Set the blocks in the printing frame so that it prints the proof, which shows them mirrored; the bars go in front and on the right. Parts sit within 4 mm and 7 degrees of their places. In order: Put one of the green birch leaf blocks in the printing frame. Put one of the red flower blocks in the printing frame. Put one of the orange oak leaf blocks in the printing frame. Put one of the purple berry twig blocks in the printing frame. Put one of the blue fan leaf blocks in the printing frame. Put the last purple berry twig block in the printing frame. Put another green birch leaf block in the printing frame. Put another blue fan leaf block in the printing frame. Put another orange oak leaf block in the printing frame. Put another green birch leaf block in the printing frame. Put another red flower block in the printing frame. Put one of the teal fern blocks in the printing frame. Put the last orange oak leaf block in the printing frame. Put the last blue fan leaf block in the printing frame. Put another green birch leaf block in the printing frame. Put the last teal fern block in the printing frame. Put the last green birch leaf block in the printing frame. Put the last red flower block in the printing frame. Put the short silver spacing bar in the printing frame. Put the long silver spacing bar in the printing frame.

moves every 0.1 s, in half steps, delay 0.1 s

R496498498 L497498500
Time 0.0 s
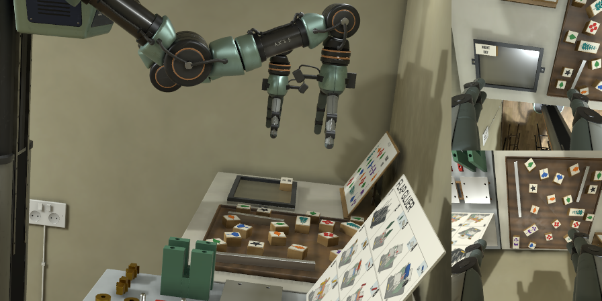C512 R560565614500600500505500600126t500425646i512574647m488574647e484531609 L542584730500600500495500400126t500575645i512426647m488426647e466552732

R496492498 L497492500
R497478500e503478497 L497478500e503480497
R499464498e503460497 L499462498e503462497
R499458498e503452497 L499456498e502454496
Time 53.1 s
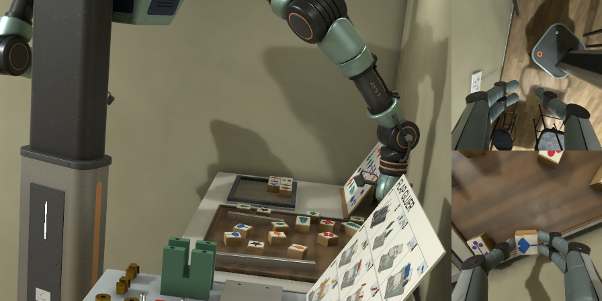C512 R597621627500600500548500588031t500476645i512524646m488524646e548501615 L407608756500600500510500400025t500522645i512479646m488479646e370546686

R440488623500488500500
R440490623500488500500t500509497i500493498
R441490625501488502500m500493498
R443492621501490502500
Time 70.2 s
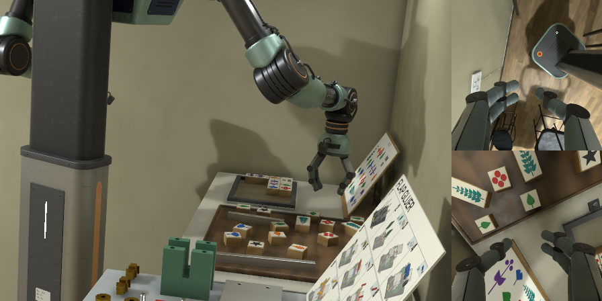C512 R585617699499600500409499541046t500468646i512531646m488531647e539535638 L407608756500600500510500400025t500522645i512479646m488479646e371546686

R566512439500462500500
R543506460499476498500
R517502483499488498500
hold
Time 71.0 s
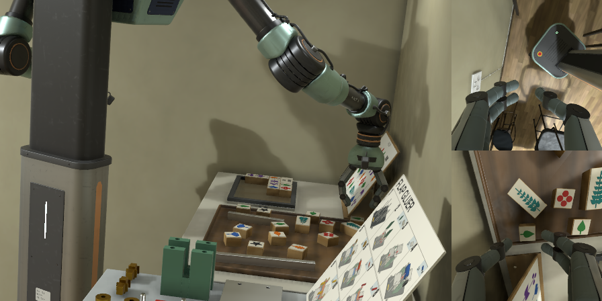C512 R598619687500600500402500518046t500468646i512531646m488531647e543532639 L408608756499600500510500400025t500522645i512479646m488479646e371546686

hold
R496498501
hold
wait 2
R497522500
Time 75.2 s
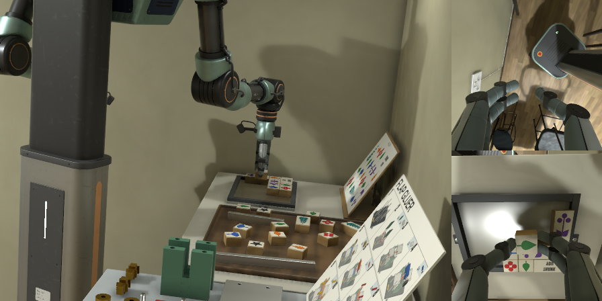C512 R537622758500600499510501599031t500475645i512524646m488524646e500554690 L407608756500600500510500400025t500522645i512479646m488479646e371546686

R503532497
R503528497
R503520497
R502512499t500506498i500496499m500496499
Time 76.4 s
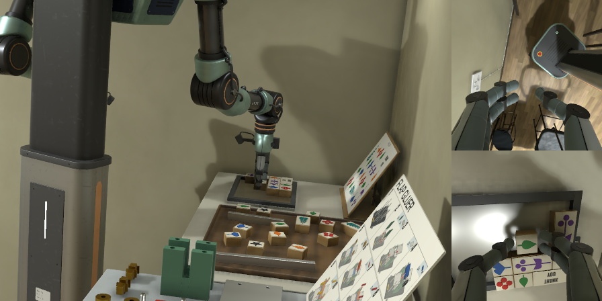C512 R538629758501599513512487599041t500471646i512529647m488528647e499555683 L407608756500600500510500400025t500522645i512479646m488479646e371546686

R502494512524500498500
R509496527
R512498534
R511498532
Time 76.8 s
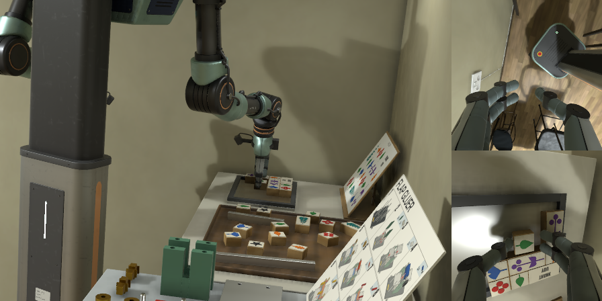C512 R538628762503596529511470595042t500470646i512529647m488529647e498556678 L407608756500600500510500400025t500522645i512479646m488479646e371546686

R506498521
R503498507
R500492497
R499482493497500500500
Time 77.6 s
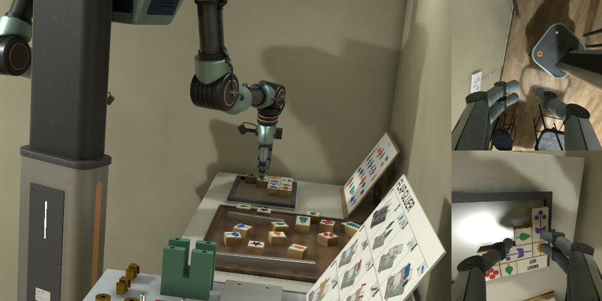C512 R540619764502598520511480597043t500469646i512529647m488529647e500555684 L407608756500600500510500400025t500522645i512479646m488479646e371546686

hold
hold
hold
hold
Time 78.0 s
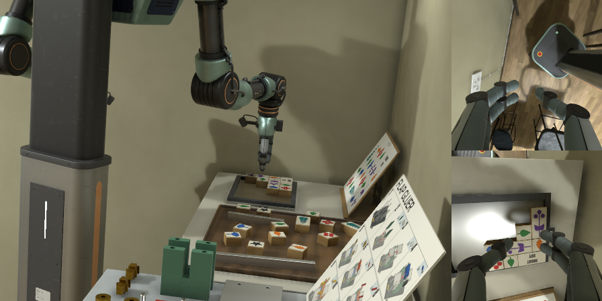C512 R540617764502599516511484598043t500469646i512529647m488529647e500555685 L407608756500600500510500400025t500522645i512479646m488479646e371546686

R500498500
hold
hold
R500500497
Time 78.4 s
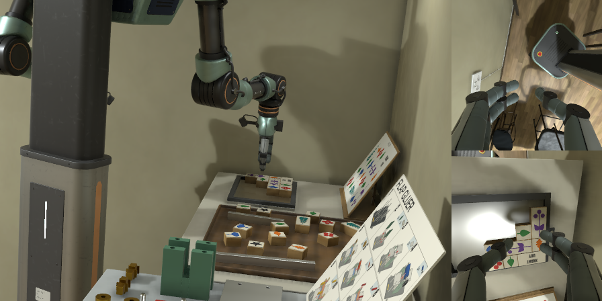C512 R540617764502599516511484598043t500469646i512529647m488529647e500555686 L407608756500600500510500400025t500522645i512479646m488479646e371546686

hold
hold
B496502497
B486509487
B474518476
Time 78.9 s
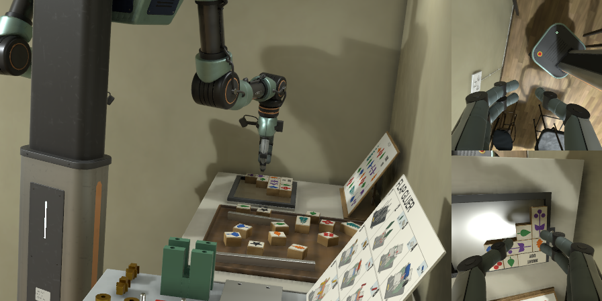C512 R540617763502599516512484598043t500469646i512529647m488529647e498555684 L407608756499600500509500400025t500522645i512479646m488479646e369546685

B466524469
B468522472
B479515482
hold
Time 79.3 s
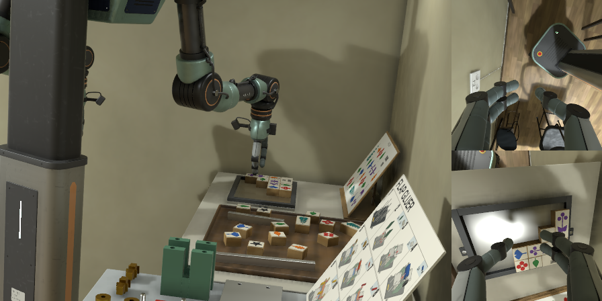C512 R531616747504599516519483597042t500469646i512529647m488529647e485555672 L398608750500600500501500400025t500522645i512479646m488479646e356546684

hold
hold
hold
hold
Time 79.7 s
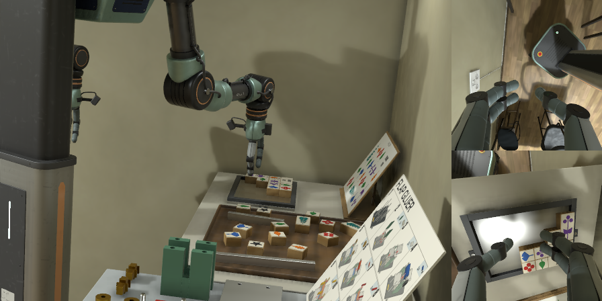C512 R533618748503599516520484597042t500469646i512529647m488529647e485555673 L400609752499600500501500400025t500522645i512479646m488479646e356546684

hold
hold
hold
hold
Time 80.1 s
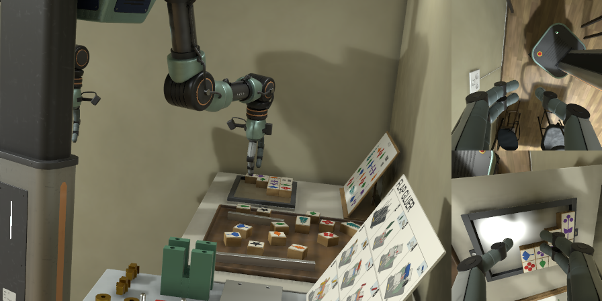C512 R531616747503599516520484597042t500469646i512529647m488529647e485555672 L398608750500600500501500400025t500522645i512479646m488479646e356546684

hold
R497494471498502501500t500498500i500502500m500502500
R491486438497504500500
R488482399496508501500m500502500
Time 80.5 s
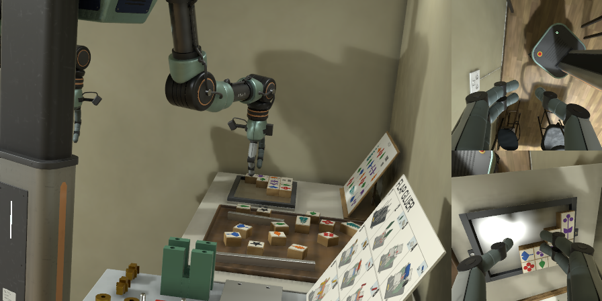C512 R532616744503599515521485597044t500469646i512530647m488530647e484556668 L399608751499600500501500400025t500522645i512479646m488479646e356546684

R486482375496510501500
R489484362494510502500
R488490361493510503500
R489494365493510503500
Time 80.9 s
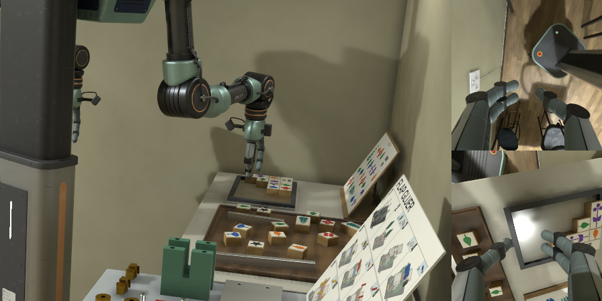C512 R529613719503599512527488595046t500468646i512531647m488531647e484556643 L399608751500600500501500400025t500522645i512479646m488479646e356546684

R488500364493510501500
R486504362493510501500
R486508365493510503500
R486512365493510503500
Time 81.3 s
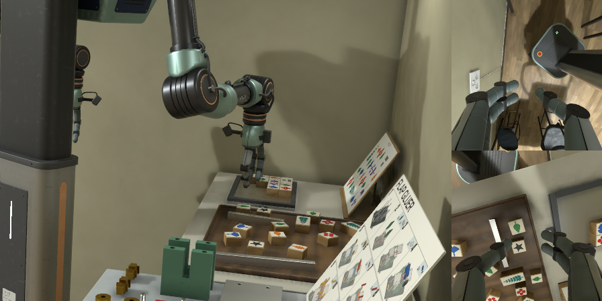C512 R527613695503600507533492594046t500468646i512531647m488531647e488549620 L399608751500600500501500400025t500522645i512479646m488479646e356546684

R488516364493510503500
R487522366495510504500
R490522379495510504500
R491518407494508502500
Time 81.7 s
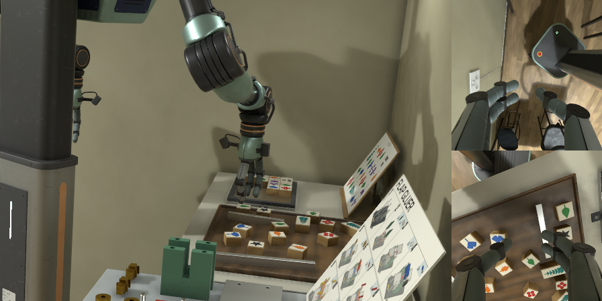C512 R525616667501600503540497592046t500468646i512531647m488531647e500527597 L399608751500600500501500400025t500522645i512479646m488479646e356546684

R493512444
R496506475
hold
R500498500
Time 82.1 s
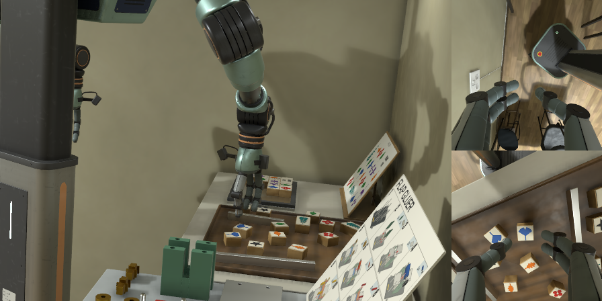C512 R523620653500600500543500590046t500468646i512531647m488531647e506515591 L399608751500600500501500400025t500522645i512479646m488479646e356546684

hold
R500504500
R500524500
R498546501500502500500
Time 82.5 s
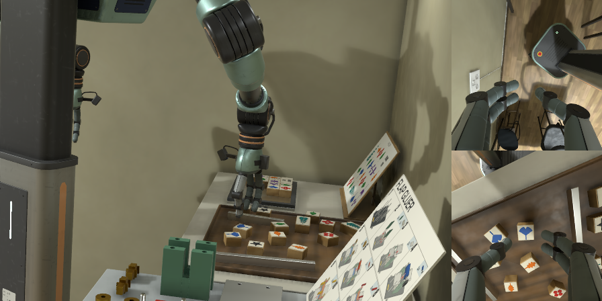C512 R524620653500600500543500590046t500468646i512531647m488531647e504517591 L399608751500600500501500400025t500522645i512479646m488479646e356546684

R496550501
R496540501500500500500t500505500i500495500m500496500
R498524501t500506500m500495500
R498512501t500506500i500494500m500495500
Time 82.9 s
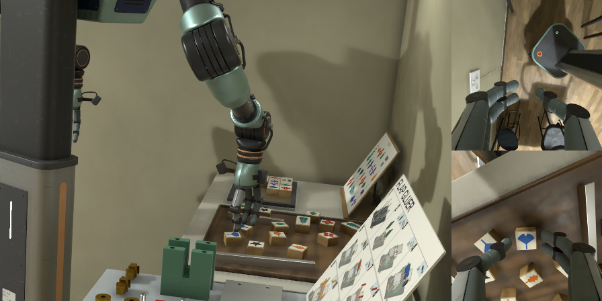C512 R523630653500600500544500590042t500470646i512529647m488529647e495527594 L399608751500600500501500400025t500522645i512479646m488479646e356546684

Rt500505500i500495500m500495500
Rt500504499i500497499m500498500
Rt500509497i500493498m500494498
R500496500t500514495i500489497m500490497
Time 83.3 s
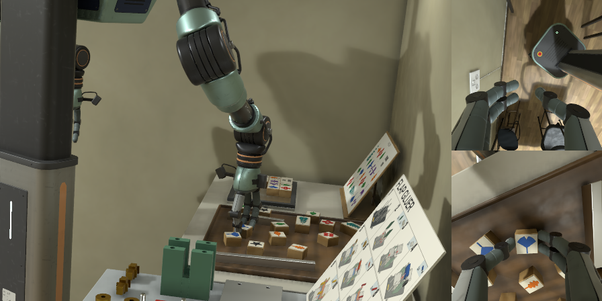C512 R523631653500600500544500590033t500475646i512525647m488525647e494527594 L399608751500600500501500400025t500522645i512479646m488479646e356546684

R500484500t500512496i500490497
R498470501
R500456500
R500452500
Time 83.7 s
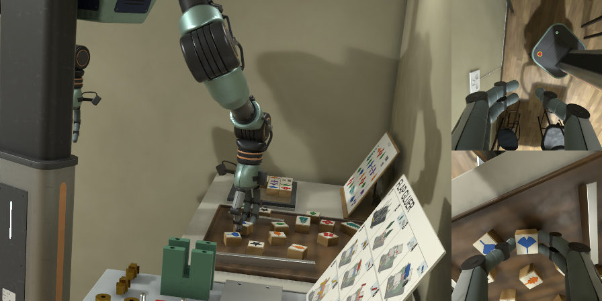C512 R523627653500600500544500590031t500476645i512524646m488524646e499522592 L399608751500600500501500400025t500522645i512479646m488479646e356546684

R498466501m500492498
hold
R498496501
hold
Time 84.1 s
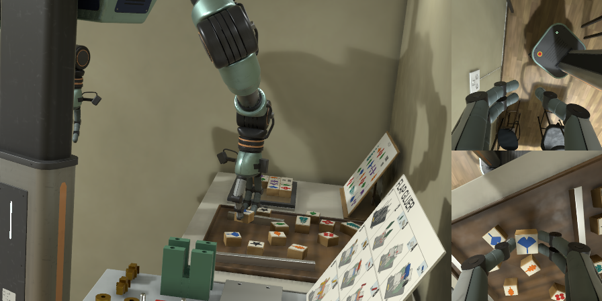C512 R523622653500600500544500590031t500476645i512524646m488524646e504518591 L399608751500600500501500400025t500522645i512479646m488479646e356546684

hold
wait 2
R498500501
hold
R497498503
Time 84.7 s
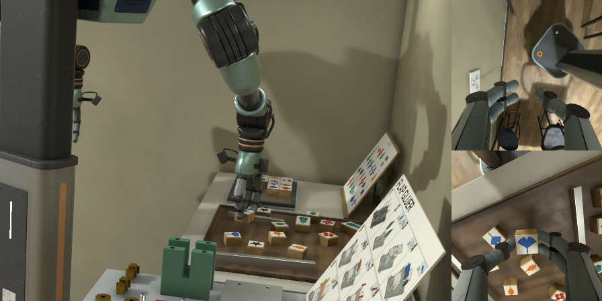C512 R523622653500600500544500590031t500476645i512524646m488524646e504518591 L399608751500600500501500400025t500522645i512479646m488479646e356546684

hold
hold
hold
R501496527500498500500
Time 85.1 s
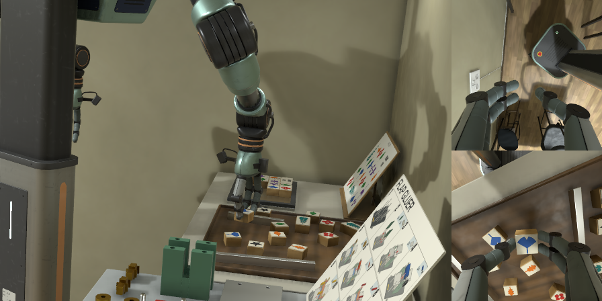C512 R523621653500600500544500590031t500476645i512524646m488524646e504518591 L399608751500600500501500400025t500522645i512479646m488479646e356546684

R504492559500494500500
R505490596500492500500
R504488620500490500500
R504490636500488500500
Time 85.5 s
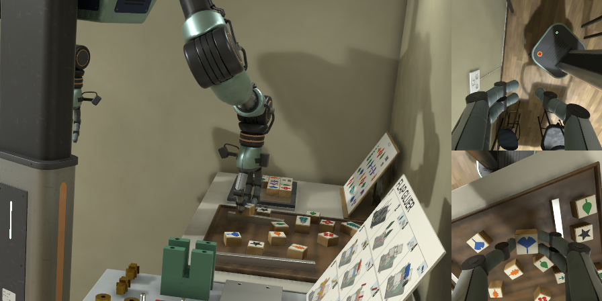C512 R524620670500600500539500592031t500476645i512524646m488524646e495535601 L399608751500600500501500400025t500522645i512479646m488479646e356546684

R507490639499488498500
R506492634499488498500
R507494633500488500500
R507498636500488500500
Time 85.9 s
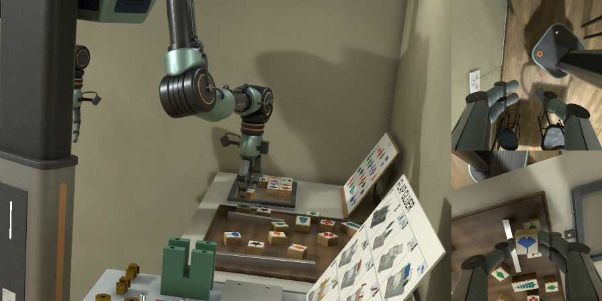C512 R526619698500600500531500595031t500476645i512524646m488524646e484554631 L399608751500600500501500400025t500522645i512479646m488479646e356546684

R507498633500488500500
R506500631502488499500
R506502634502488499500
R506504631502488499500
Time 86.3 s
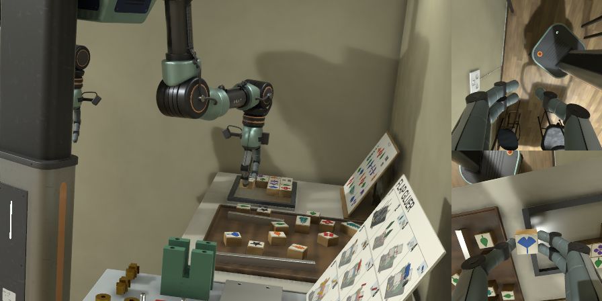C512 R527619726500600500523500597031t500476645i512524646m488524646e482557660 L399608751500600500501500400025t500522645i512479646m488479646e356546684

R507504633502488499500
R508508627502488499500
R506508619500490500500
R505506589500492500500
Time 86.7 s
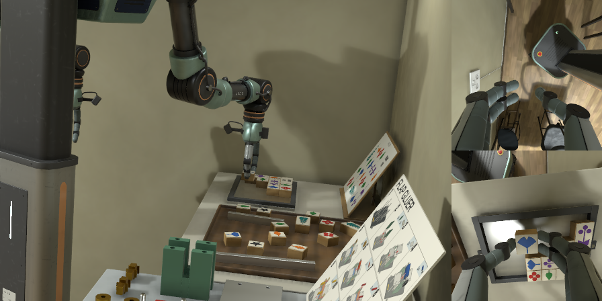C512 R529621753499600500514500599031t500476645i512524646m488524646e487550686 L399608751500600500501500400025t500522645i512479646m488479646e356546684

R503506552
R500518523502498499500
R501528504
R503532497
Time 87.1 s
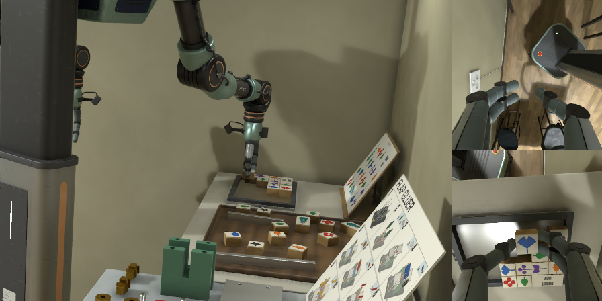C512 R529625760500600499512501599031t500476645i512524646m488524646e491545694 L399608751500600500501500400025t500522645i512479646m488479646e356546684

R504528499
R503522497
R502512499t500508498i500493498m500494498
R500504497t500503500i500498500m500498500
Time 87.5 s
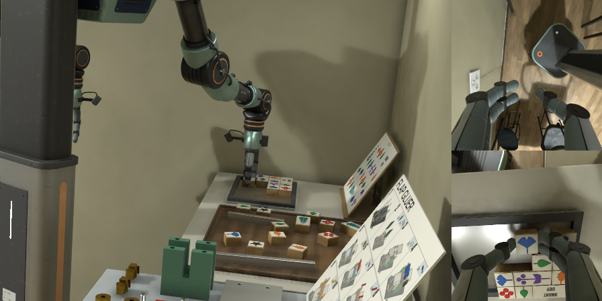C512 R530630760500600500512500599031t500476645i512524646m488524646e493543695 L399608751500600500501500400025t500522645i512479646m488479646e356546684

R497500497t500499500i500501500m500501500
R497498497504500499500t500498500i500502500m500502500
R497498497510498500500t500497500i500503500m500503500
R496496495520498499500i500503500m500503500
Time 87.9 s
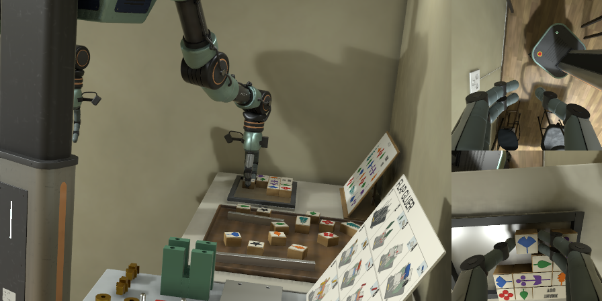C512 R530630760500600502512498599035t500474645i512526647m488526646e492544695 L399608751500600500501500400025t500522645i512479646m488479646e356546684

R495492494530500496500t500498500i500503500
R492490493536500494500t500498500
R493490495535500495500t500498500m500501500
R500492510523500497500
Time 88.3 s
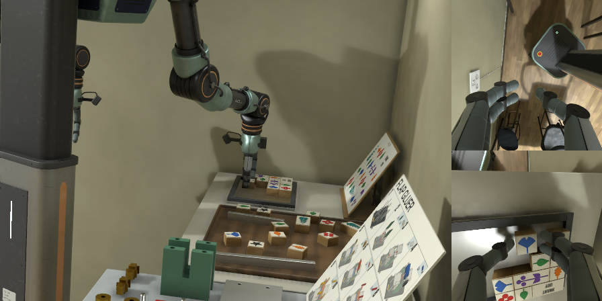C512 R529628760503597525511475596040t500471645i512529647m488528646e485552680 L399608751500600500501500400025t500522645i512479646m488479646e356546684

R510496525t500499500
R513498536m500501500
R511500530
R506498521
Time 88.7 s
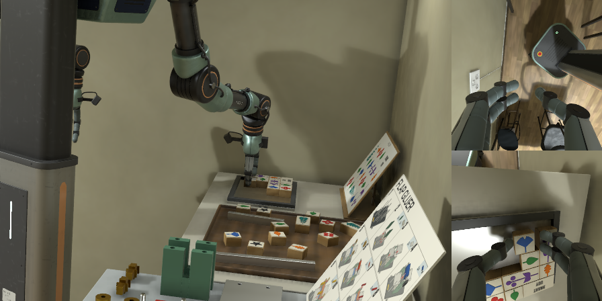C512 R531628766504596529511471595042t500470645i512529647m488529646e488550684 L399608751500600500501500400025t500522645i512479646m488479646e356546684

R502496509
R499490498i500501500
R499484493498500501500
R499466493487500503500
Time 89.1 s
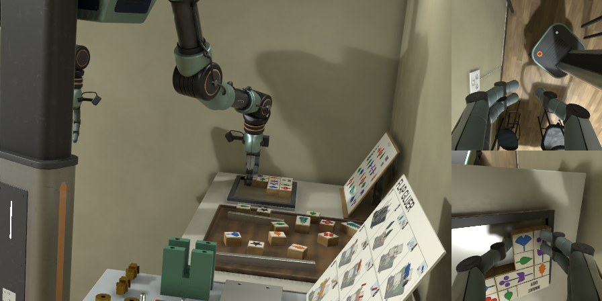C512 R531627766503596529511471595043t500469646i512529646m488529646e488550685 L399608751500600500501500400025t500522645i512479646m488479646e356546684

R500452497474500503500
R498460501478500502500
hold
R497496497
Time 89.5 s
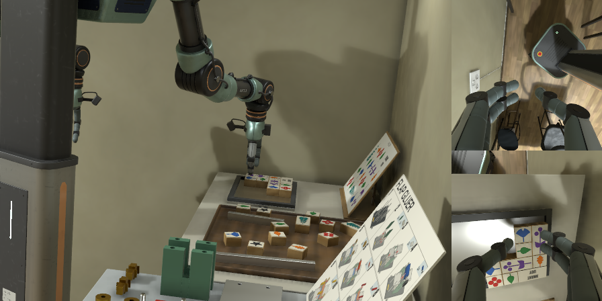C512 R531620766502599516511484598043t500470646i512529646m488529646e489548690 L399608751500600500501500400025t500522645i512479646m488479646e356546684

hold
hold
hold
R501494473498508501500t500498500i500502500m500502500
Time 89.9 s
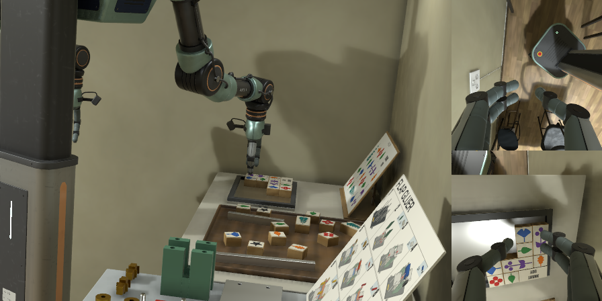C512 R531620766502599516511484598043t500470646i512529646m488529646e489547690 L399608751500600500501500400025t500522645i512479646m488479646e356546684

R506488441497518500500
R509484400497530500500
R510480376496538501500
R511482360494542502500
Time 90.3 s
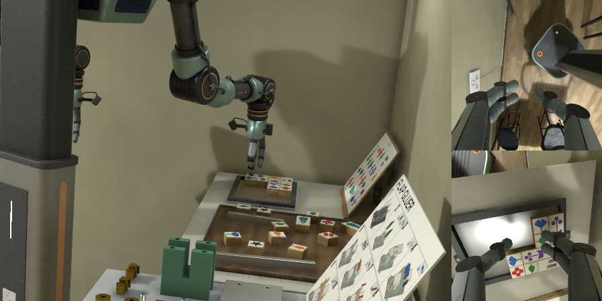C512 R533617748504599513530486594046t500468646i512531646m488531646e486554675 L399608751500600500501500400025t500522645i512479646m488479646e356546684

R513484363494542502500
R513488363495542504500
R513490366495542504500
R513492366495542504500
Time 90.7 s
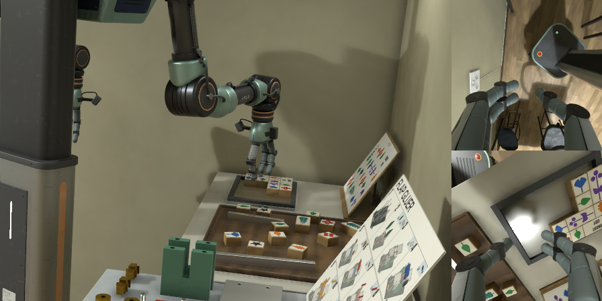C512 R536615720506599509557490582046t500468646i512531646m488531646e488556649 L399608751500600500501500400025t500522645i512479646m488479646e356546684

R513496366495542504500
R514498365495542504500
R513500363495542504500
R513504363497542505500
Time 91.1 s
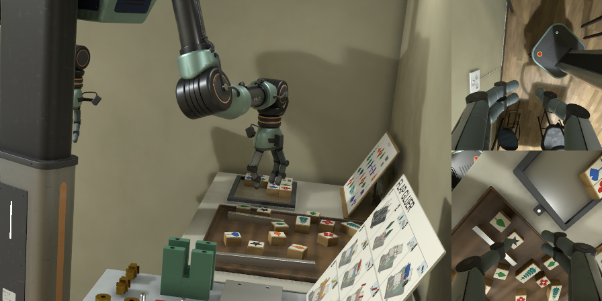C512 R539614693505600504578493562046t500468646i512531646m488531646e497547621 L399608751500600500501500400025t500522645i512479646m488479646e356546684

R513506363497544505500
R513508366498544504500
R513510369498542504500
R513514366498542504500
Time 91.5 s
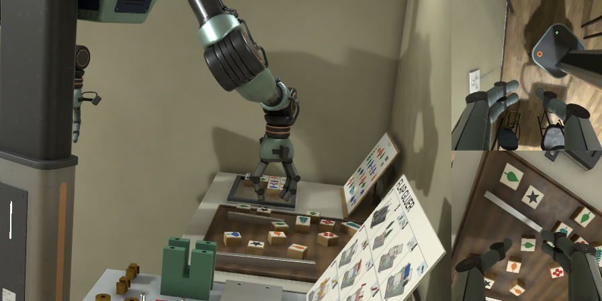C512 R542616665503600501594497535046t500468646i512531646m488531646e512522599 L399608751500600500501500400025t500522645i512479646m488479646e356546684

R513514379498538504500
R510510410498528504500
R506506444500518503500
R503502475
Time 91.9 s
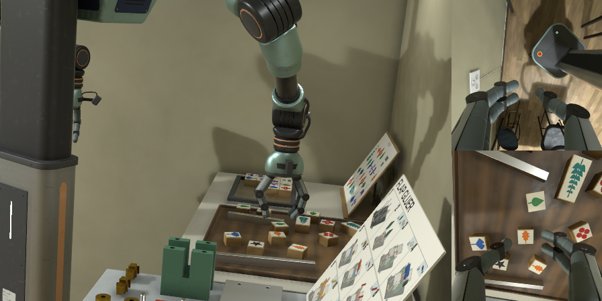C512 R544619645500600500599500515046t500468646i512531646m488531646e524502596 L399608751499600500501500400025t500522645i512479646m488479646e356546684

R499500493500502500500
hold
hold
R500524500
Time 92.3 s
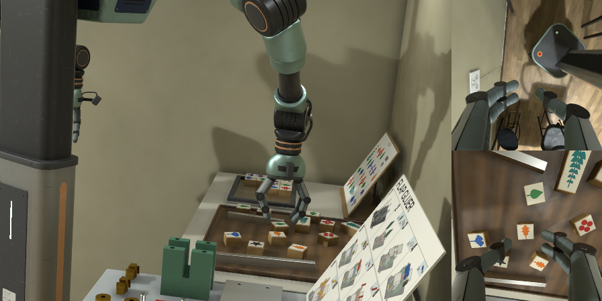C512 R544619644500600500599500514046t500468646i512531646m488531646e524501596 L399608751500600500501500400025t500522645i512479646m488479646e356546684

R498548501
R494554502
R496540501t500504500i500496500m500496500
R497522500t500505500i500495500
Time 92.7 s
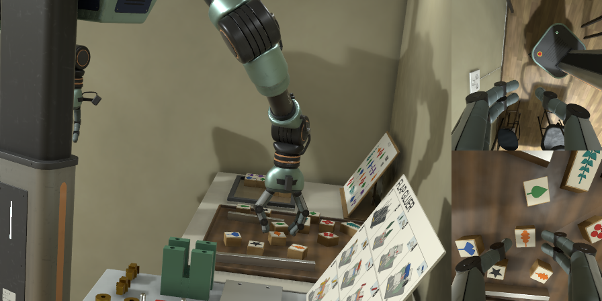C512 R544629644500600500599500514045t500468646i512531646m488530646e512517595 L399608751500600500501500400025t500522645i512479646m488479646e356546684

R498512501t500505500m500496500
Rt500505500i500495500m500496500
Rt500504500i500496500m500496500
Rt500503499i500499500m500499500
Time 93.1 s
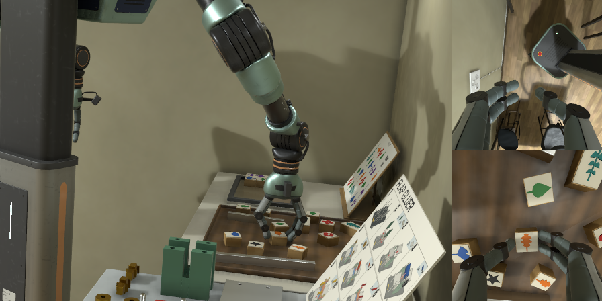C512 R544631644500600500599500514034t500474646i512525647m488525646e510519595 L399608751500600500501500400025t500522645i512479646m488479646e356546684

R497494500t500510497i500493498m500493498
R498482501t500517494i500487496m500488497
R500470500t500517494i500486496m500487496
R500458500
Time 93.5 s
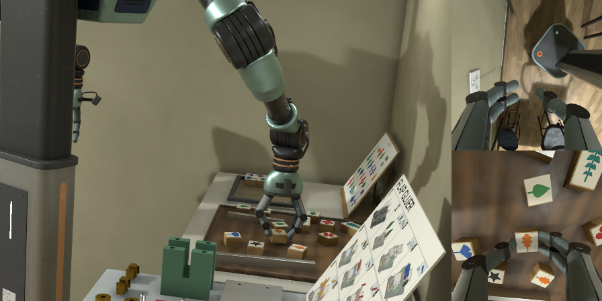C512 R544628644500600500599500514030t500477645i512524646m488524646e511517595 L399608751500600500501500400025t500522645i512479646m488479646e356546684

R498452501t500514495i500488497m500488497
R497464503t500513496m500489498
Ri500489497m500490498
Rt500512496
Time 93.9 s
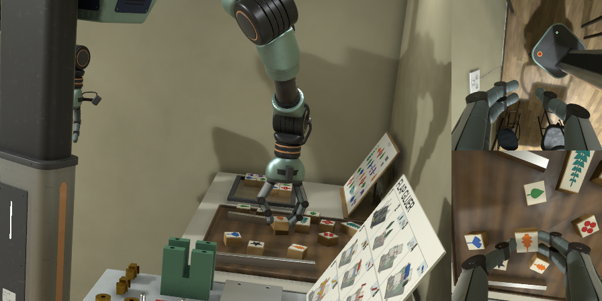C512 R544621644500600500599500514030t500477645i512524646m488524646e521505595 L399608751499600500501500400025t500522645i512479646m488479646e356546684

Ri500490497m500491497
Rt500511497i500491498
Rt500510497m500492498
R500496516500502500500
R503494539500504500500
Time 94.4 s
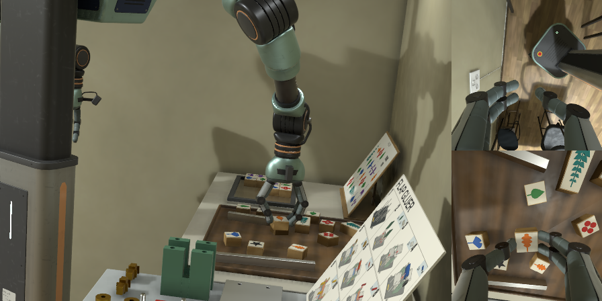C512 R544621644500600500599500514031t500476645i512524646m488524646e521506595 L399608751500600500501500400025t500522645i512479646m488479646e356546684

R506490575500506500500i500492498
R510488605500508500500
R511486625500510500500t500509497m500493498
R512488632499512498500
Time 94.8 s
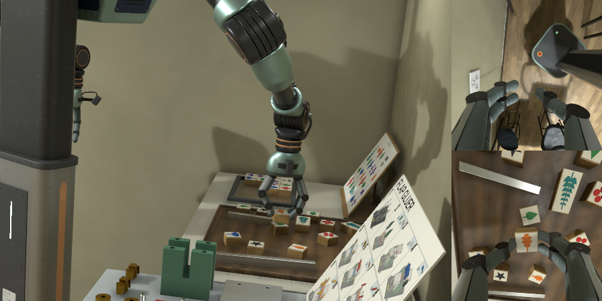C512 R546620660500600500600500509031t500476645i512524646m488524646e513525602 L399608751500600500501500400025t500522645i512479646m488479646e356546684

R513492634499512498500
R513494631500512500500
R512496632500510500500
R512498632499510498500
